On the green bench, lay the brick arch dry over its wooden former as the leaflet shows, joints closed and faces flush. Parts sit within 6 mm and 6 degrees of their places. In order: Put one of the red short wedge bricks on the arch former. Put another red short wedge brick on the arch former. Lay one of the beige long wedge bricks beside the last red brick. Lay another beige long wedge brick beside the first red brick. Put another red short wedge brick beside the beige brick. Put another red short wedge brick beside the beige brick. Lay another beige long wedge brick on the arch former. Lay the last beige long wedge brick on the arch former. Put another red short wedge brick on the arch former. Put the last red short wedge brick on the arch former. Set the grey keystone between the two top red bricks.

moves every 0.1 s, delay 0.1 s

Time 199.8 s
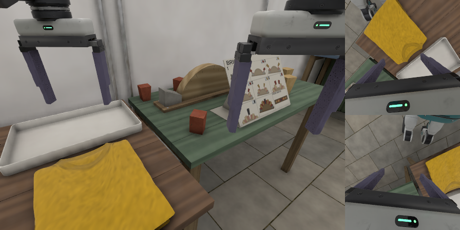C530 R543541311500600500400500504128e598486262 L443543343500600500400500503128e409493278 E502530

hold
R500498500 L500498500
R500494500e500494500 L500494500e500494500
R500488500e500487500 L500488500e500487500
R500482500e500482500 L500482500e500482500
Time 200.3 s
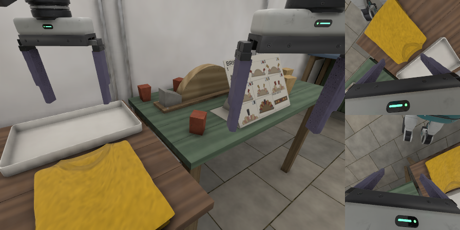C530 R543540311500600500400500504128e598486261 L443542343500600500400500503128e409493278 E502530

R500478500e500480500 L500478500e501480500
R500475500e499479500 L500475500e502479500
R500477500e499479500 L500477500e501479500
R500480500e500479500 L500480500e500480500
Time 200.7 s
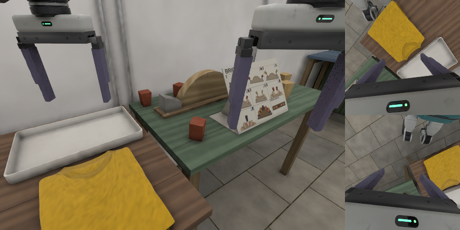C530 R543539311500600500400500504128e597486261 L443541343500600500400500504128e410492278 E502530

R500481500e500480500 L500481500e500480500
R500480500e500480500 L500480500e500480500
R500479500e500480500 L500479500e500480500
R500481500e500480500 L500480500e500480500
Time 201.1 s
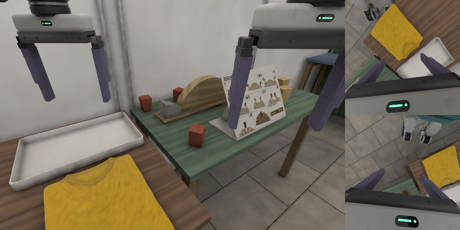C530 R543539311500600500400500504128e597486261 L443541343500600500400500504128e410492278 E502530

R500481500e500480500 L500481500e500480500
R500480500e500480500 L500480500e500480500
R500480500e500480500 L500480500e500480500
R500480500e500480500 L500480500e500480500
